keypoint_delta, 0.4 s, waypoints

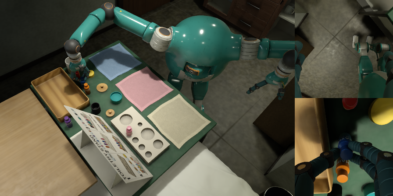R -326 976 822, 0 100 0, 74 0 67, 11, tips 0 -13 145, 12 15 146, -12 16 146. L 614 835 645, 0 100 0, -99 0 13, 126, tips 0 75 145, 12 -74 147, -12 -74 147. Base. Camera 1057, 4 81 58, 100 -5 0

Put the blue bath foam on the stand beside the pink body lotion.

R500495500509500507492500492t500510496i500492497m500492498 L500500500 B500500500
